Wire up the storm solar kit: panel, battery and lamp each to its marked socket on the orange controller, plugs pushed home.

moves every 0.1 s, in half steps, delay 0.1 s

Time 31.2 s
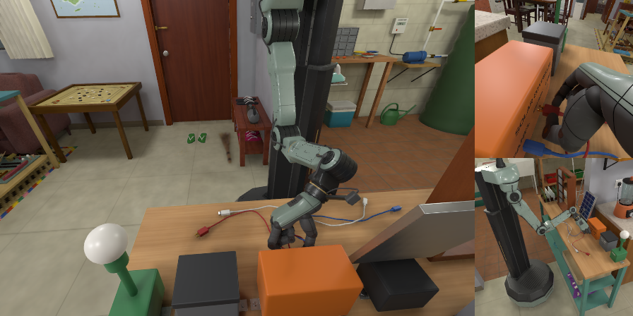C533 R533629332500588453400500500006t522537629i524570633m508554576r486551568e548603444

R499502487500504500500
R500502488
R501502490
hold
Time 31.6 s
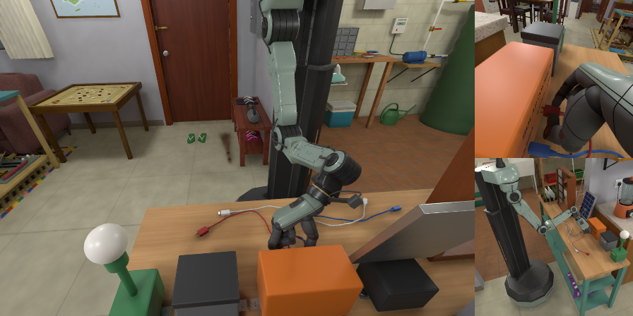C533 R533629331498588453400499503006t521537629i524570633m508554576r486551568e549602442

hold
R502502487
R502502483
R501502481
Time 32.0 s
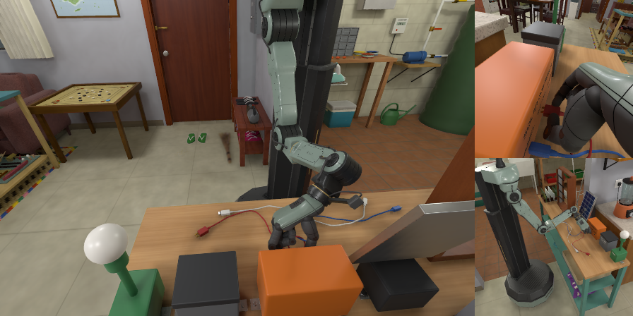C533 R533629330498588453400499503006t520537629i524570633m508554576r486551568e549602441

R502502478
R502502476
R502504478
R501502481
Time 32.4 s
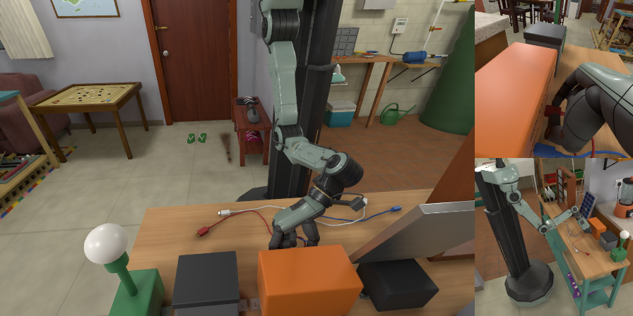C533 R533629329498588453400499503005t519537628i524570633m508554576r486551568e549601440

hold
hold
R500502488
R501502493
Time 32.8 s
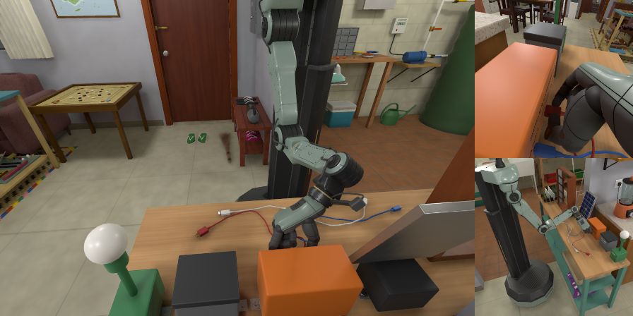C533 R533629329498588453400499503005t519537628i524570633m508554576r486551568e549601440

R500502500
R500502504
hold
R498502501
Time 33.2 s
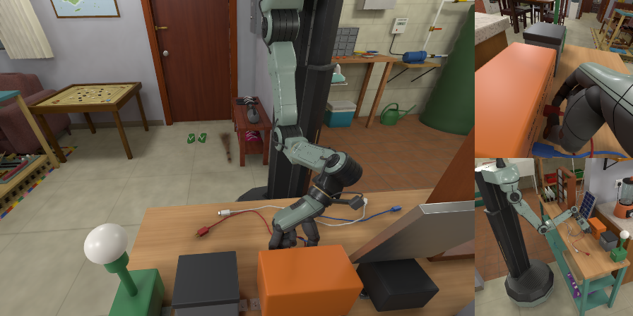C533 R533629329498588453400499503006t521537629i524570633m508554576r486551568e549602441

R498502501
hold
Rt503525486i506474481
hold
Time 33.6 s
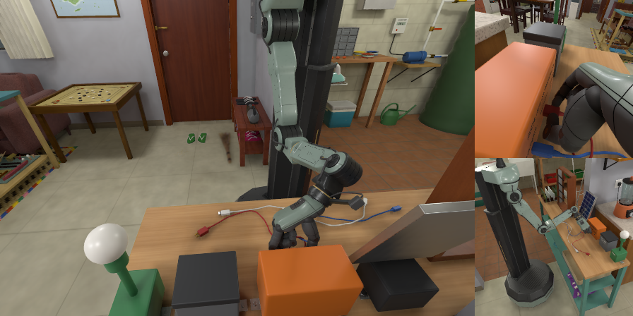C533 R533629329498588453400499503006t522537629i524570633m508554576r486551568e549602441

hold
hold
hold
hold
Rt502515493i503483490
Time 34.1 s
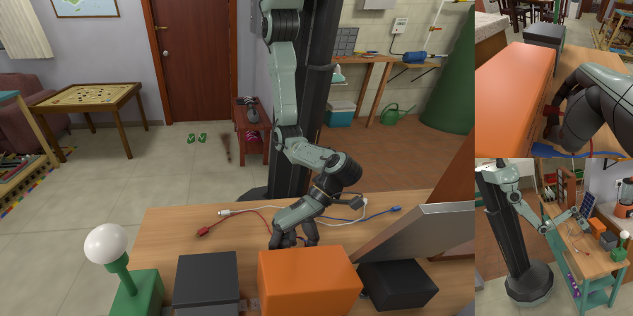C533 R533629330498588453400499503006t521537629i524570633m508554576r486551568e549602441

R499502498t500503499i500497499
R500500496t500499500i499500500
R500498496i498501500
R499490503t500499500i499501500
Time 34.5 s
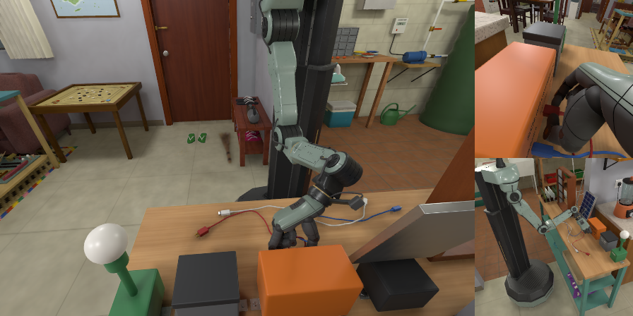C533 R533629329498588453400499503007t521536629i524571633m508554576r486551568e549602441

R499482510t501498500
R495472519504494500500t500495500i499504499
R490468526510488501500t500493500i499509498m500499505r500498505
R487474526514482501500t501495500m500498508r500497507
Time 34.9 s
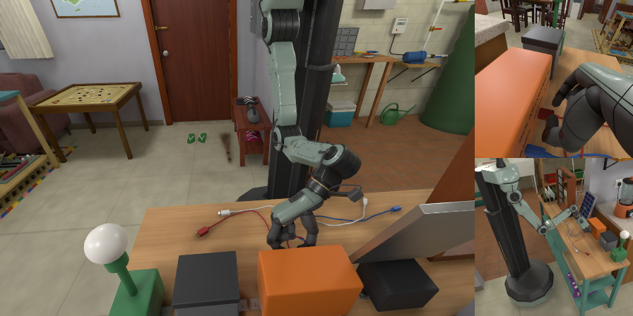C533 R532623333500590456400499498015t521531629i523576632m508553577r486550569e548603443

R489482522517474502500t501499499i500505498m500498509r500497508
R487484519520470503500t501502500m500500507r500499506
R486486520521470504500t500503500m500501505r500500504
R486486520520470507500t500503500r500501503
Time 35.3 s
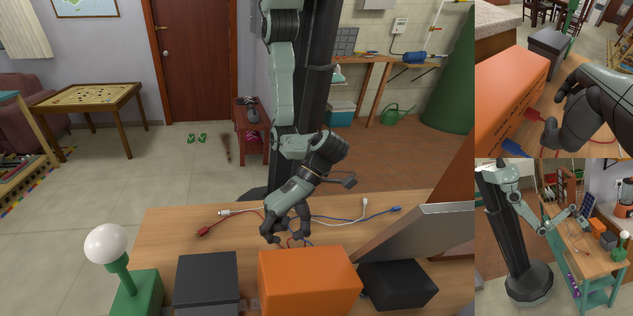C533 R529620339506595471403499477017t522531629i523581630m508552588r486548578e546604444

R483488519520470507500i500499500
R480488518520470507500
R478488515519470505500
R476490514518470508500
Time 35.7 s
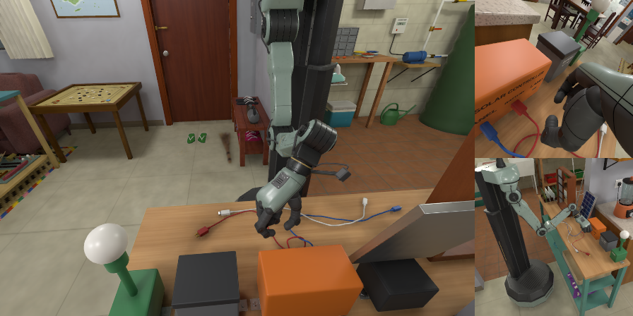C533 R525618343506599487411499454015t522532629i523580630m508552589r486549579e543603444

R473492513518470511500
R474492510517470509500
R473492509515468510500
R470492508514468513500
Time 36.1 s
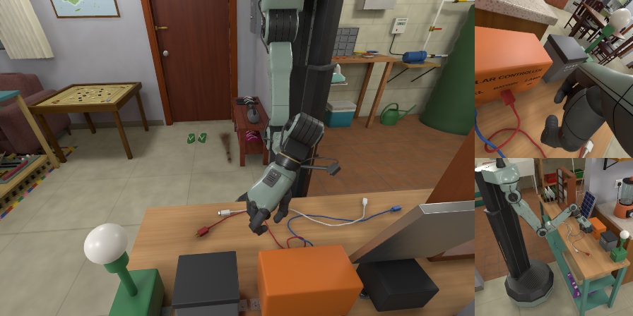C533 R519616347499600501425500434015t522532629i523580630m508552589r486549580e540603443

R470494508514470513500
R470494508512470514500
R470494508511468515500
R470494508509468516500
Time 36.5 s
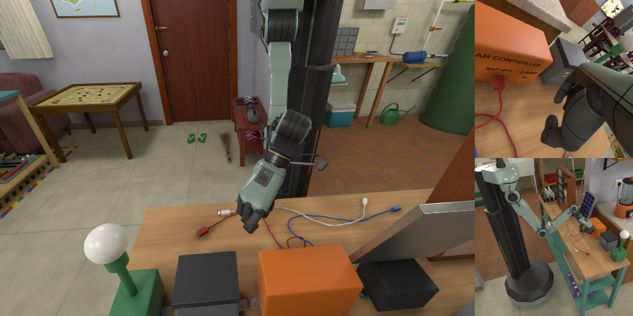C533 R512615348489599508441500420015t522532629i523580630m508552589r486549580e538603443

R470496508509468516500
R469496506507468517500
R467496507505470518500
R468498509504470519500
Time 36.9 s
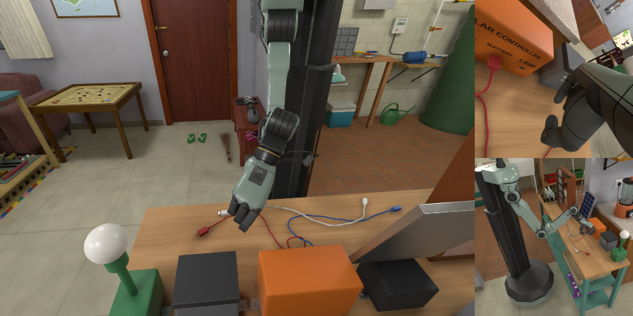C533 R505613350474596510463500407015t522532629i523580630m508552589r486549580e536604445

R470498508502468520500
R470498508499468519500
R469500510499470519500
R469502510497470520500
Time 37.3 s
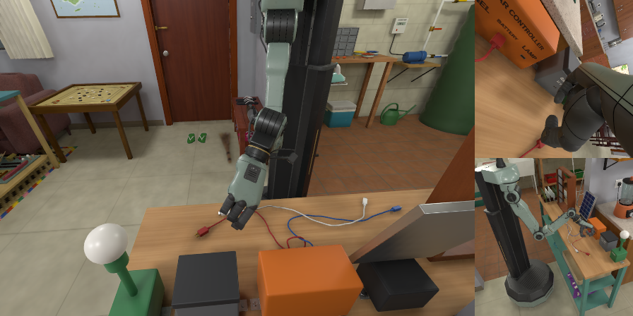C533 R497613352459591503487497401015t522532629i523580630m508552589r486549580e534606450

R469502510496468518500
R469502510495470519500
R469504510493470520500
R470506512493470520500
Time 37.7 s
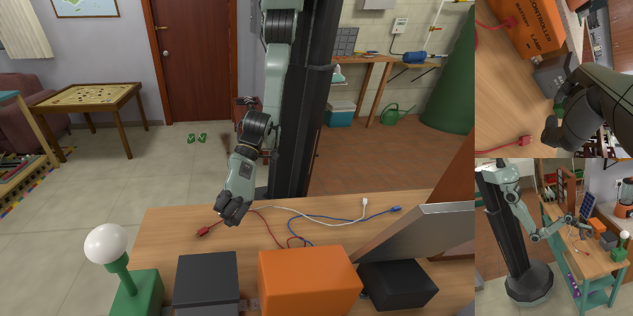C533 R490613353446584489511494401015t522532629i523580630m508552589r486549580e533608459

R470508512490470519500
R470510512489470518500
R471512514489470518500
R473516513487472519500
